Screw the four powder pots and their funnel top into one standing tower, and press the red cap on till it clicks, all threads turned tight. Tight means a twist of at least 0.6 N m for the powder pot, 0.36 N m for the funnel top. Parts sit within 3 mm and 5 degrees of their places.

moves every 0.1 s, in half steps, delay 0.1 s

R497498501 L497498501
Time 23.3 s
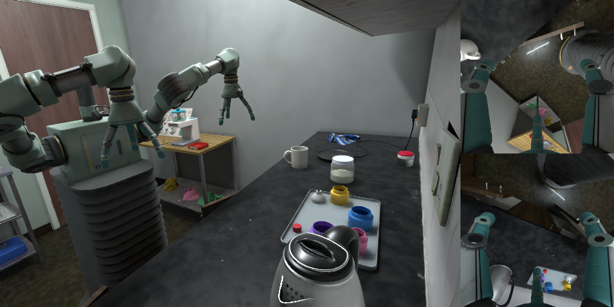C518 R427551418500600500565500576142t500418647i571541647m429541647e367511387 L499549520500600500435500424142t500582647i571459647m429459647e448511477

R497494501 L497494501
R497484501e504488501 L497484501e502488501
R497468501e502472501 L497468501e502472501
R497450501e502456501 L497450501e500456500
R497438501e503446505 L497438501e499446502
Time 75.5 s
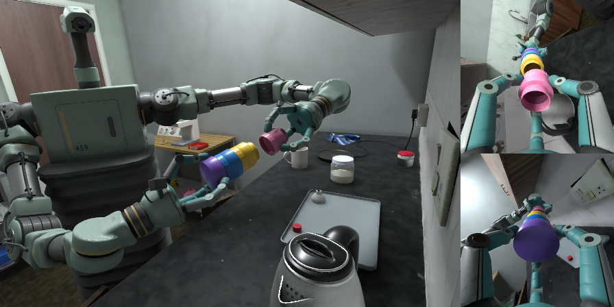C518 R486552371581476554540589479063t500459646i534518646m466518646e378583373 L520542394420528447471559575046t500529645i528484645m473483646e530519485

hold
L495496503499500502500
hold
hold
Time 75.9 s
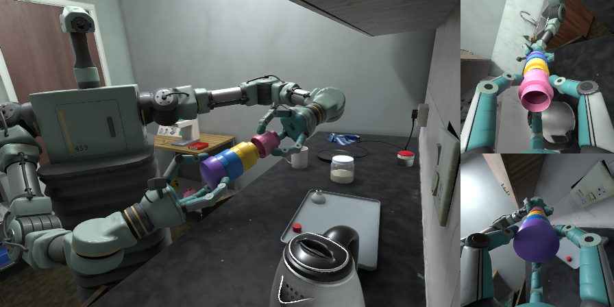C518 R486552371581476554541589479063t500459646i534518646m466518646e378583374 L517543392419524447467556576046t500529645i528484645m473483646e530520485

hold
L496498501
hold
L489500496
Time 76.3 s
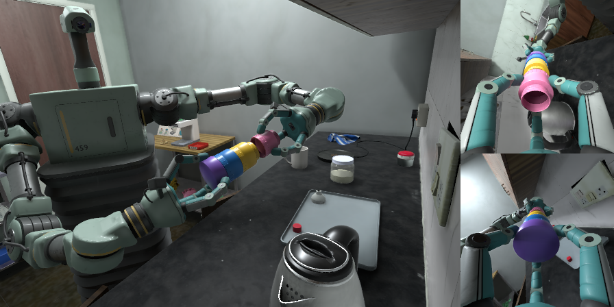C518 R486552371581476554541589479063t500459646i534518646m466518646e378583374 L517543392419524446467556576046t500529645i528484645m473483646e530520485

L482502492497500501500i460522474
L476504488
L478504489
L480502491
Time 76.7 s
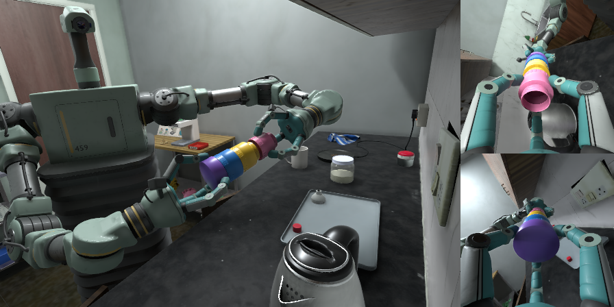C518 R486552371581476554540589479063t500459646i534518646m466518646e378583374 L514544390419523446466557575046t500529645i527483645m472483646e530520485

R495496503502500501500 L481500494498500499500
R497496503521494513500 L487500496479506487500
R497498503547486530500e506500502 L490500497453514470500
R497498503576478550500 L496498499424524450500
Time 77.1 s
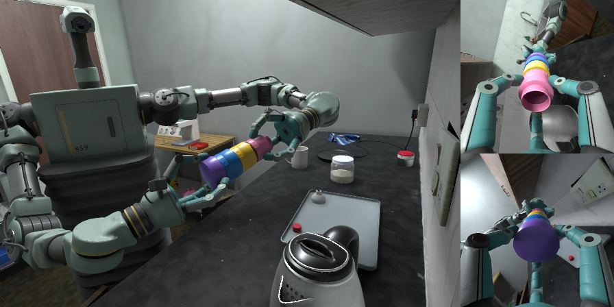C518 R486552371581476553537592486063t500459646i534518646m466518646e378583374 L512544389419523446470563572046t500529645i527483645m472483646e530521485

R496496505596472562500 L496498499404530438500
R496494505606468568500 L496498499394532430500
R496494505610466571500 L494498498388534429500
R496494505612466571500e503494497 L494496498388534429500
